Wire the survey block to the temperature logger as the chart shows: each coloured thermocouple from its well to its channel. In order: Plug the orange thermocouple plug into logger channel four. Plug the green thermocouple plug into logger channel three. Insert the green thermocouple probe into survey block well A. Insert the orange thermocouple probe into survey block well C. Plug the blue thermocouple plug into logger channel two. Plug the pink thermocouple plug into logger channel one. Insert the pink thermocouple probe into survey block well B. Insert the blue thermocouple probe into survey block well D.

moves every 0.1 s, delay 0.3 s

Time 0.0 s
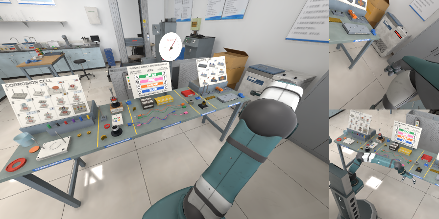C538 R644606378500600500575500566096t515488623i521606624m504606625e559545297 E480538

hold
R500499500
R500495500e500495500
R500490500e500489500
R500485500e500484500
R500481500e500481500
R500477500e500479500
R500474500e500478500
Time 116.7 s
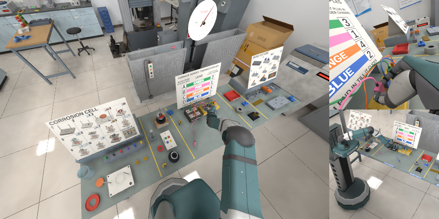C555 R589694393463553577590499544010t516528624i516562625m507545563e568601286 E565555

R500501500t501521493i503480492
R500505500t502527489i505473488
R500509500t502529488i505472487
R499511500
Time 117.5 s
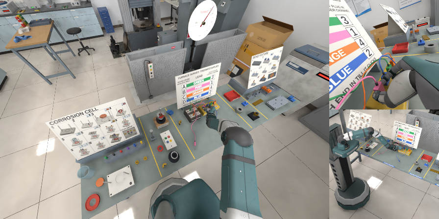C555 R589696394463552577590499543009t518529624i518561625m507545563e569604287 E565555

R499510501
hold
Ri503472487
R499508501
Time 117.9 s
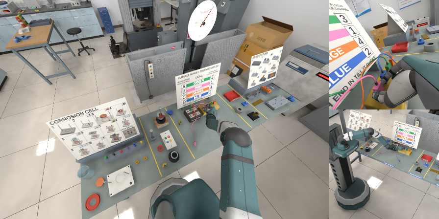C555 R590698394464552577590499543009t519529624i518561625m507545563e569605287 E565555

R499504500
R500499499
R500499499
hold
hold
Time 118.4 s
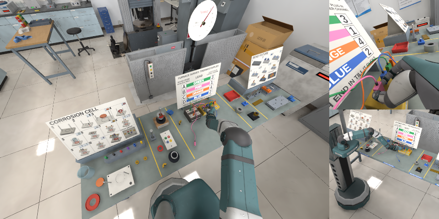C555 R589697393463552577590499544009t517529624i516561625m507545563e568603286 E565555

R499500499t501515496i502485495
R498500499t501500500i500499500
Rt500498500i500502500
Rt500496500i500503500
hold
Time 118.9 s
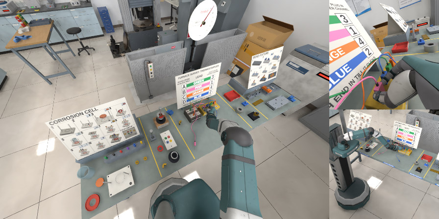C555 R589697393463553577590499544010t516529624i515562625m507545563e568603286 E565555

R500499499t500498500
R502495494i500501500
R505490489500501500500
R508485483500502500500i500500499
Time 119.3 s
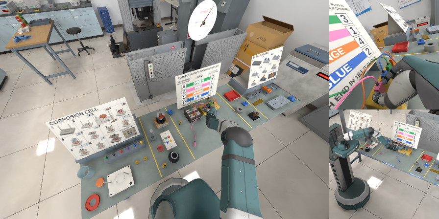C555 R589697393463553576590499544015t516525624i515565625m507545563e568603286 E565555

R510481479500502500500i500501500m500499504
R511479476500503500500t499500500i500502500m500498507
R512477474500503500500m500498507
R512477475500503500500m500498504
